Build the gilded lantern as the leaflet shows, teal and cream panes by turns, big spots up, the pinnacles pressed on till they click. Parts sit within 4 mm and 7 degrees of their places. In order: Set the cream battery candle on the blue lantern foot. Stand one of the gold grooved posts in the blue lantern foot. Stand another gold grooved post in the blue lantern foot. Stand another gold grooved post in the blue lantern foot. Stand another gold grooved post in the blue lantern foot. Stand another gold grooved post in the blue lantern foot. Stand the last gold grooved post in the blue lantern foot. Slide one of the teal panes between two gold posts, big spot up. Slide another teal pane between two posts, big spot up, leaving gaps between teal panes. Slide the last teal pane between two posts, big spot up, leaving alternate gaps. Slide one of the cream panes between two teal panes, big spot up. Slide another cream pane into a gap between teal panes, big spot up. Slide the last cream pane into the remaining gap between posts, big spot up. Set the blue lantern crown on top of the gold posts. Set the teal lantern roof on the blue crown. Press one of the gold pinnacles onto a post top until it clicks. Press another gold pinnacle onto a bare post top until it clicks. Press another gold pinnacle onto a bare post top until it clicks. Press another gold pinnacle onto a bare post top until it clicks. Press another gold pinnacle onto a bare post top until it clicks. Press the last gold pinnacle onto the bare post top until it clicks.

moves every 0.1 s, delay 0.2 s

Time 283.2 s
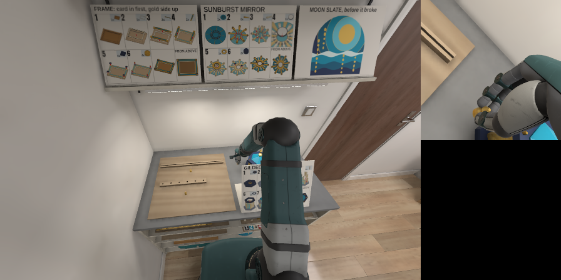C542 R554682403507599487498513599005t516537624i524557625m506558625e550557324

R548496488502509499500
R535503492501506499500
R522506495501504499500
R511505497
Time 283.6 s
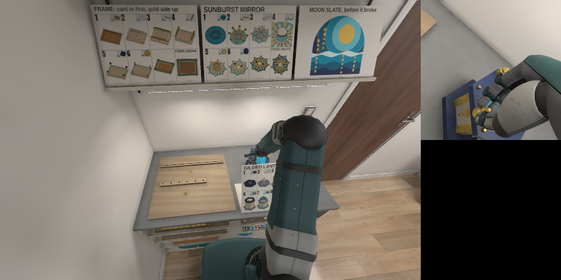C542 R574678398507599489512510599005t516537624i524557625m506558625e558555320

hold
hold
hold
R501502500501499499500
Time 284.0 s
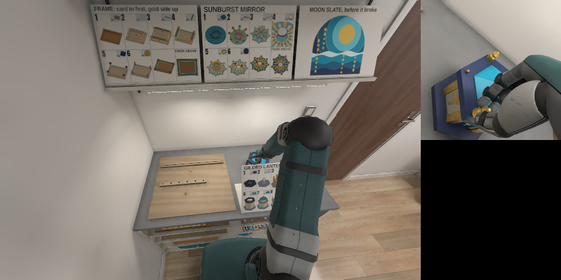C542 R578679397507599490514509599005t516537624i524557625m506558625e559555320

R500505501501498498500
R500506500
R500504500501499499500
R500503500
R500503500500500500500
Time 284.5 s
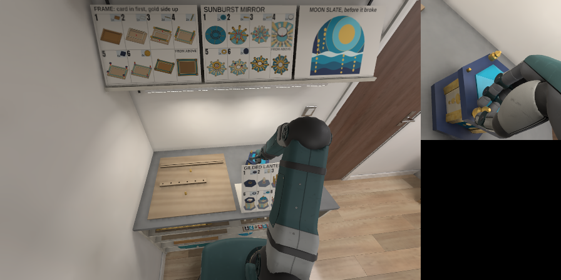C542 R578681397509599491513508599005t516537624i524557625m506558625e559556321

hold
hold
R500500500
hold
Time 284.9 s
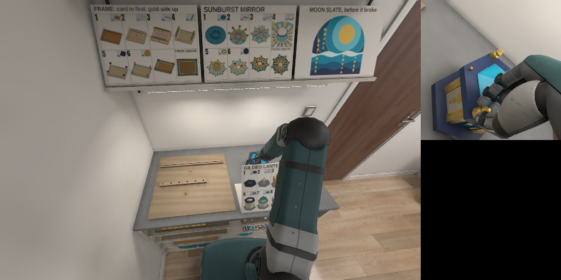C542 R578682397509599491512508599005t516537624i524557625m506558625e559557322

Rt500507497i499496499m500494497
R501501500t500513495i498494498m500492496
R502502500t501516494i498493497m499491495
R502504501
R501505501m499491496
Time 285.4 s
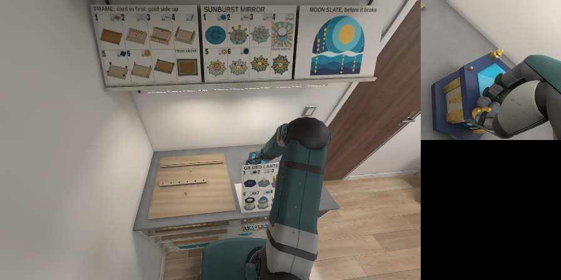C542 R579682397509599491513508599004t516538623i523556625m507557625e560557322

R501505500t500508497i499496499m500493497
R500507499t500509497
R500509499t500511497i499495499m500492497
R500509499t501514495m500492496
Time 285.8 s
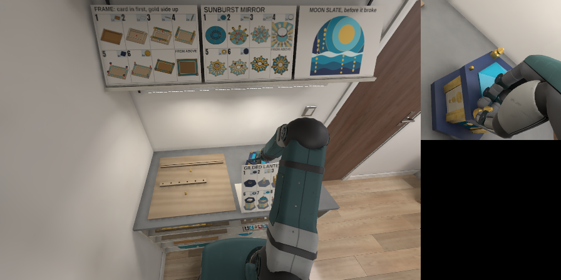C542 R579684398509599492513507599003t516538623i523555624m506557625e560558323

hold
R500509499t502516494i499495498m500493497
hold
hold
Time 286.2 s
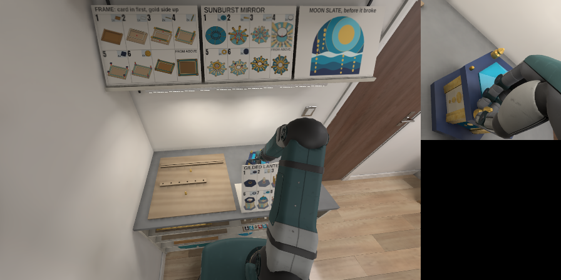C542 R579684398509599492513507599003t516538624i523554624m506556624e560558324

R500511499
hold
R500512499
R501513499
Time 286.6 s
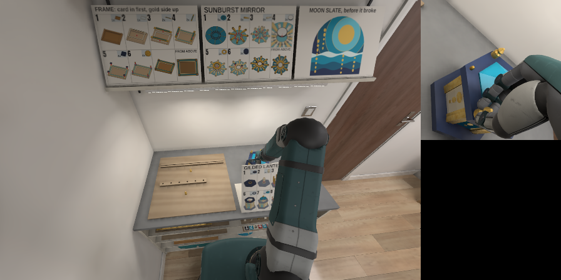C542 R579684398510599492513506599003t516537624i523554624m506556624e560558324

hold
hold
R500508499
R499503500
R499499501
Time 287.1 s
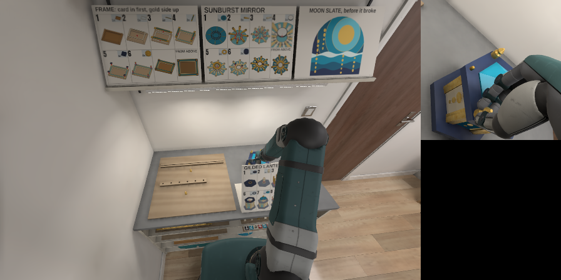C542 R579684398510599492513506599003t516537624i523554624m506556624e560558324

R500496500t501513496i499497499m500495498
R500496500t500504499i500499500m500498499
Rt500498500i500501500m500500499
Rt500496500i500502500m500503500
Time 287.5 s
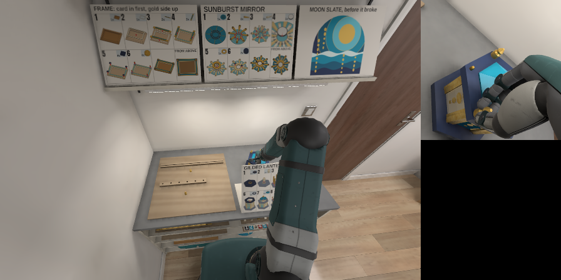C542 R579683398509599491513507599003t516538624i523555624m506557625e560557322

Rt500495500i500504500m500504500
Ri500503500m500503500
hold
Ri500502500m500502500
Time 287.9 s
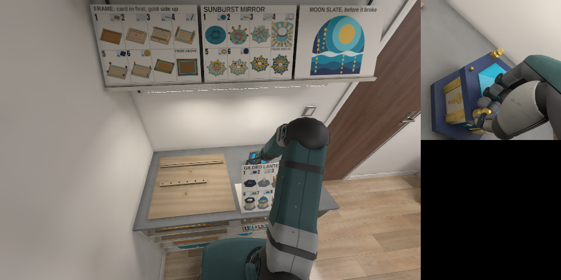C542 R579683398509599491513508599011t516533624i523558624m506560625e560557322

Rt499499500i500503501m500502500
Rt499498500i500504501m500502500
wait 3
R499497500
R498492499t500498500i501502500m500502500
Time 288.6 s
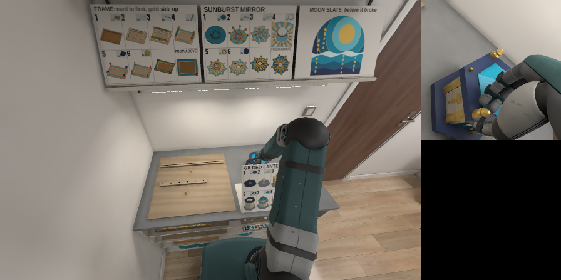C542 R579683398509599491513508599018t515530624i523563625m506563625e560557322

R490483497500498500500
R480475494499496500500
R465469490499494501500
R453467486498492501500
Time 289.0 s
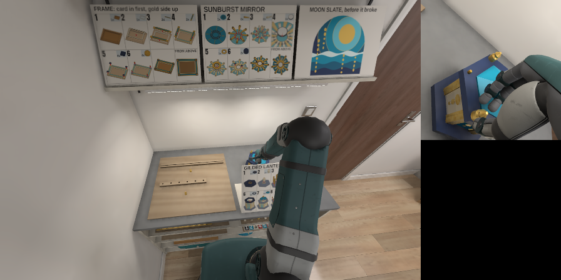C542 R576678397509599491511508599021t515529624i524564625m506564625e557553318

R446468484497490501500
R442471484497488501500
R439482484497488501500
R437494483497487501500
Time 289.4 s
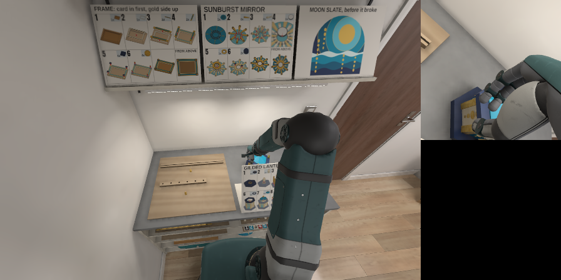C542 R557664391510599490498510599021t515529624i524565625m506565625e548544307

R436510482497486501500
R436522482497486501500
R435529482497486501500
R435532482497486501500
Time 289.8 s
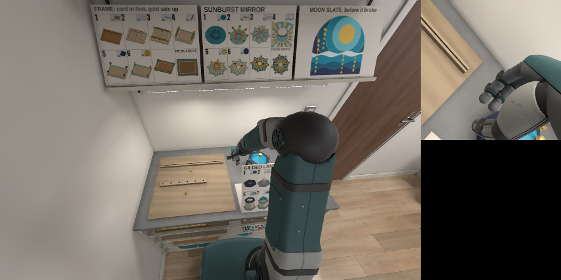C542 R529665383512599488476515596021t515529624i524565625m506565625e539543305

R435532481498485500500
R435532482498485500500
R435532481497486500500
R434533481497486500500
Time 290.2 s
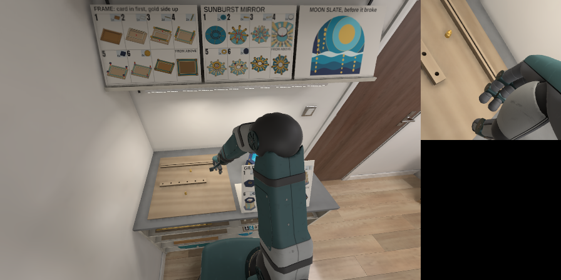C542 R507676377514598487459518590021t515529624i524565625m506565625e527548311

R435533480498486500500
R436532480498487500500
R441529482498488500500
R448526484499490500500
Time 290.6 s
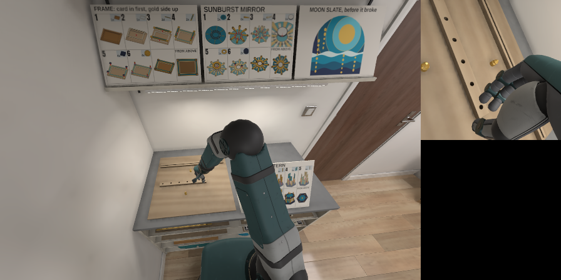C542 R481690369518597487442521579021t515529624i524565625m506565625e512558316

R462519488499493500500
R476512492499496500500
R488505495500498500500
hold
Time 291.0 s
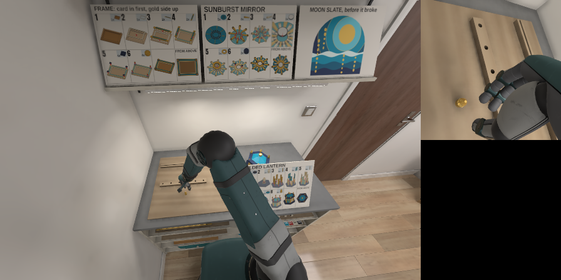C542 R463699364520597487433524570021t515529624i524565625m506565625e502566317

hold
hold
R499505500
R499510500
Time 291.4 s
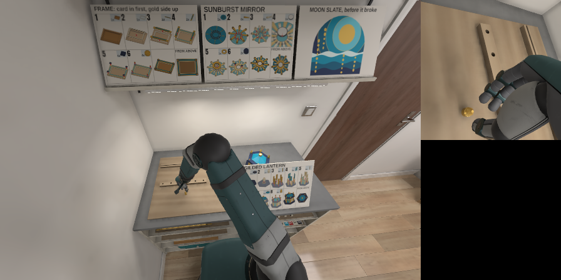C542 R461699363520597487432524569021t515529624i524565625m506565625e501566317

R500516500
R500520500
R500520501
R500518500t500504500i500495500m500496500
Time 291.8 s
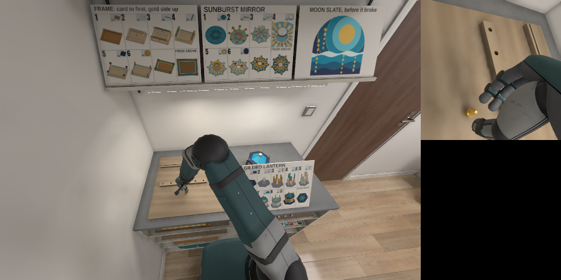C542 R461704363520597487432524569021t515529624i524565625m506565625e499570320

R500513500
R500508500t500504500m500496500
Rt500503500i500496500m500496500
Rt500503500m500496500
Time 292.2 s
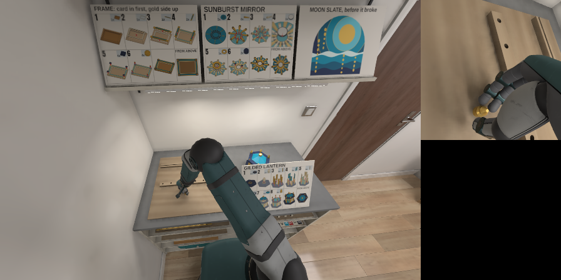C542 R461711363520597487432524569015t515532624i524561625m506561625e497575322

Rt500503500i500495500m500496500
Rt500503500i500495500m500496500
Rt500501500i499495500m500495500
Rt500499500i499494500m501500500
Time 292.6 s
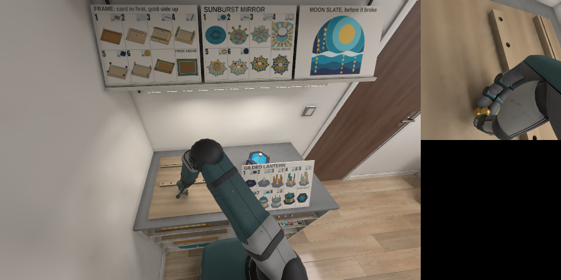C542 R461712364520597487432524569008t515534624i524557626m506557625e497575322

Rt500504499i499499499m500499499
R500500500500500500500t501509497i499498498m500498498
Rt501507498i500501499m500498499
Rt501507499i500499500m500497499
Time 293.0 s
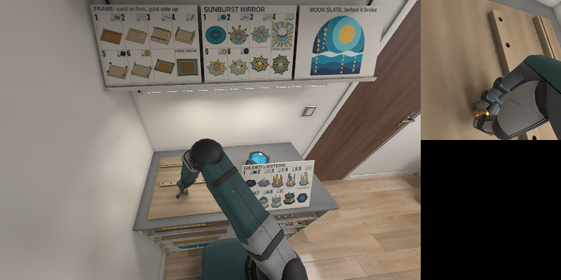C542 R461712364520597487432524569007t515534624i524553626m506556625e497575322

Rt500505499i500498499
Ri499497499m500496498
hold
hold
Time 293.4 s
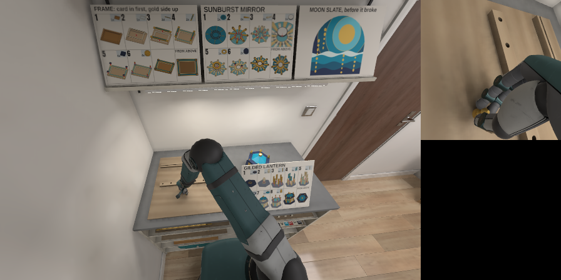C542 R461711364520597487432524569006t515535624i524554625m506557626e497575322

R501497500t500506498
R502493500
R508485502500502500500m499495498
R518479504500504500500
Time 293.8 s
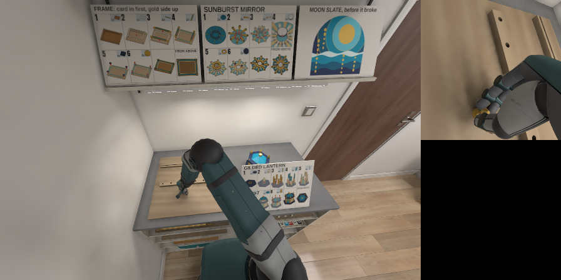C542 R461711364520597487432524569005t515535624i524554625m507557625e498574321

R531472508501506500500
R542468512501509500500t501507498
R550467515500511500500
R555467516500512500500
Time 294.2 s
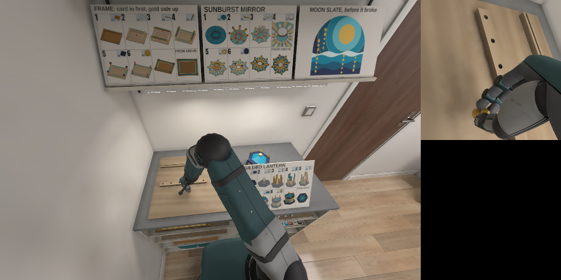C542 R470701366519597487437522574005t515535624i524554625m506556625e507564319

R557467516501513500500
R558467516501513500500
R559467517501513500500
R559467517501514500500
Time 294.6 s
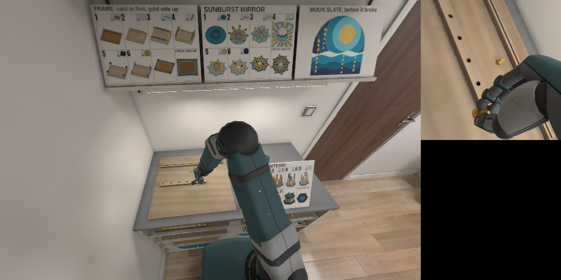C542 R492687372515598484451521584005t515536624i524554625m506556625e522553315

R559467517500514500500
R559467517500513499500
R560468517501513499500
R561471517501514499500
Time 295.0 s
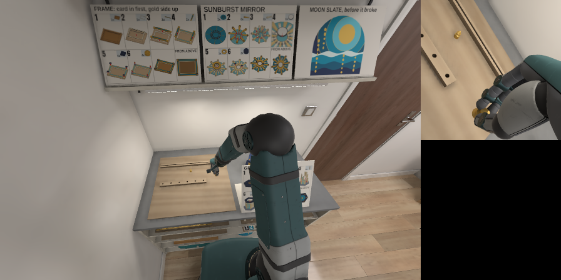C542 R515673378512598483469520593005t515536624i524554625m506556625e534545308

R562478517501514499500
R563487518501514499500
R565498518501513499500
R566508518501513499500
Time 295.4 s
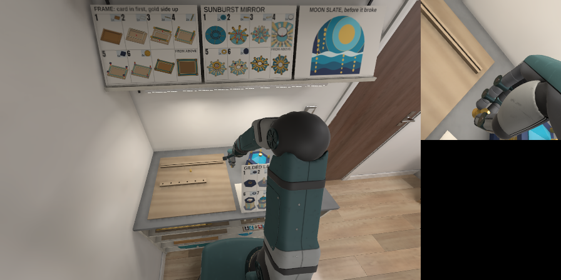C542 R539663385509598482487519597005t515536624i524554625m506556625e544543305

R566514518501513499500
R566518518501513499500
R565521517501512499500t499507498
R563523516501511499500
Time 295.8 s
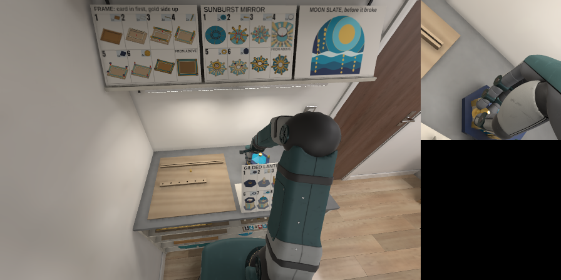C542 R565666392506598482506518598005t515536624i524554625m506556625e553548312

R556523514501509499500
R547522512501507499500
R533517508501505499500
R521511505
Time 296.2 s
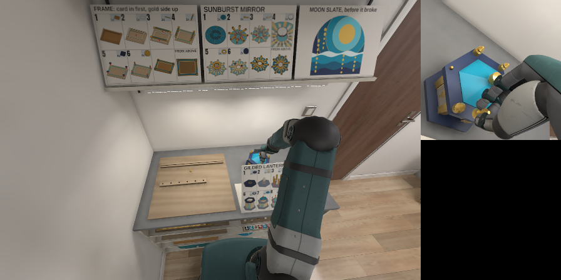C542 R588675398503598482521517596005t515536624i524554625m506556625e564557321

R510505502
hold
hold
hold
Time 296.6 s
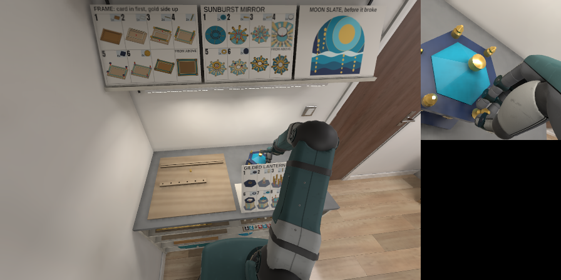C542 R596679400504598482524517596005t515536624i524554625m506556625e567560323

R500503500500493496500
R499506500500487493500
R499506500500490494500
R500505500
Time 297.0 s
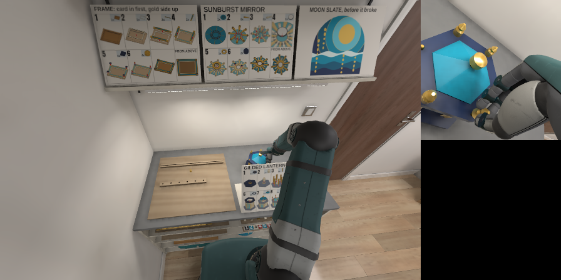C542 R596680400510598483516516597005t515536624i524554625m506556625e567561323

R500504500
R500503500500500500500
hold
R500501500
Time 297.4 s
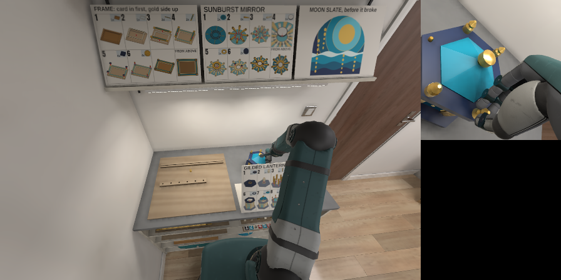C542 R596682400513598483513515598005t515536624i524554625m506556625e567561324

hold
hold
R499500500t500509497i500497499m500494497
R499502500t501515495i499494498m500492496
R499504500t501517494i498493497m500490495
